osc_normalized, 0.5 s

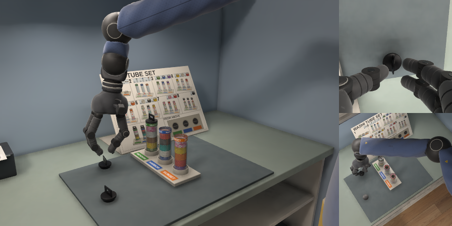R 904 89 76, 0 17 -98, -3 98 17, 20, tips 0 -22 177, 15 20 178, -15 20 178. Base. Camera 80 304 442, 84 -45 -29, -47 -88 1

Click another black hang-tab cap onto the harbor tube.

[0.003, 0.000, -0.183, 0.007, 0.014, -0.056, 0.93, 0.000, 0.055, 0.000, 0.000, -0.047, 0.006, 0.000, -0.049, 0.006, 0.000, 0.000, 0.000]
